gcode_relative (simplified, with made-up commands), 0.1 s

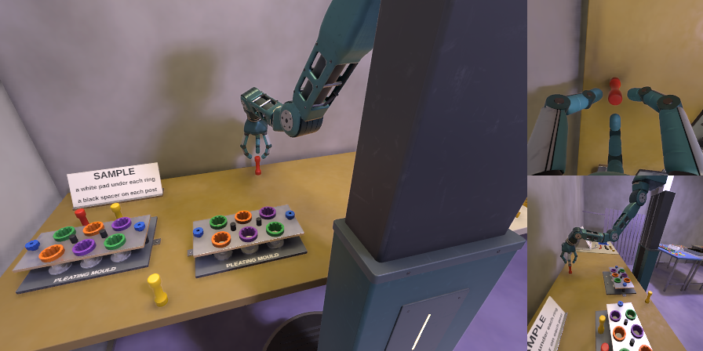R 571 114 94, 0 0 -100, -96 28 0, 44, tips 0 -30 152, 26 15 152, -27 16 152. Base. Camera -341 284 511, 85 -18 -49, -23 -97 -3

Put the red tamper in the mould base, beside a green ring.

G91 G1 X-0.6 Y0.3 Z-5.7 A0.0 B0.0 C0.0 S37.3
M100 (thumb) 0.0 1.7 0.0
M100 (index) -1.9 -1.1 0.0
M100 (middle) 1.4 -0.8 0.0
